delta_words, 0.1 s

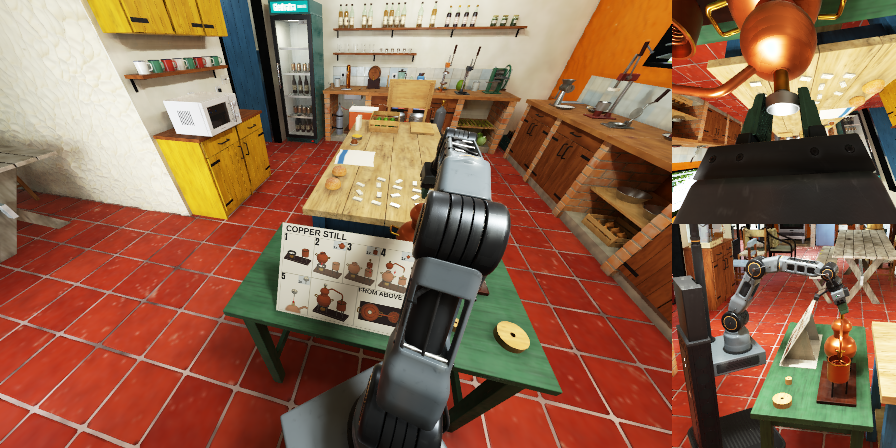R 300 363 609, 7 92 38, -99 0 16, 34. Base. Camera 1483, 0 63 78, 100 0 0

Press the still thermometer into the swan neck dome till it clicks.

R down 2 tipaway 0 open 15 B500500500
